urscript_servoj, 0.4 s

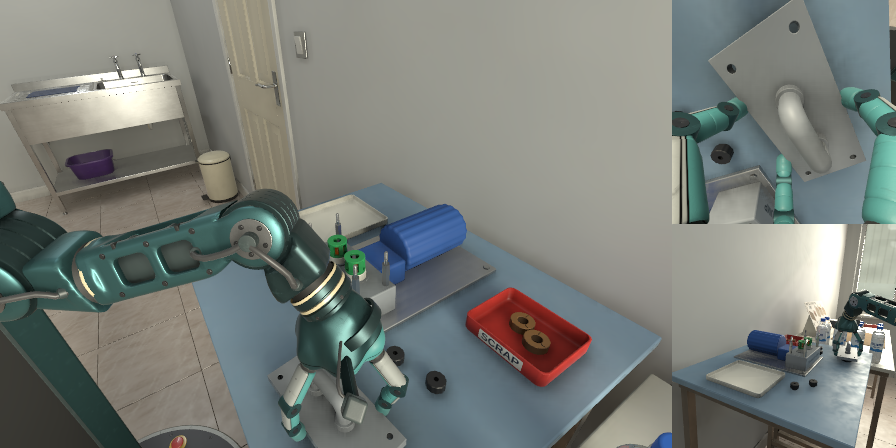R joints -20 11 93 -15 -66 -157, 488 125 33, 0 0 -100, -100 3 0, 91, tips 0 -48 152, 58 34 152, -41 24 152. Torso joints 781. Base. Camera 590 -107 435, -32 79 -52, 94 34 -6
servoj([-0.3556, 0.1861, 1.6216, -0.2618, -1.1585, -2.7329])
rq_move(97)
set_thumb([0.000, -0.048, 0.152])
set_index([0.058, 0.034, 0.152])
set_middle([-0.041, 0.024, 0.152])
set_torso([0.781])
set_base([0.000, 0.000, 0.0000])

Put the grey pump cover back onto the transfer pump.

servoj([-0.3814, 0.2181, 1.7795, -0.2686, -1.3443, -2.7620])
rq_move(123)
set_thumb([0.000, -0.039, 0.151])
set_index([0.030, 0.017, 0.151])
set_middle([-0.022, 0.015, 0.148])
set_base([0.000, 0.000, 0.0001])
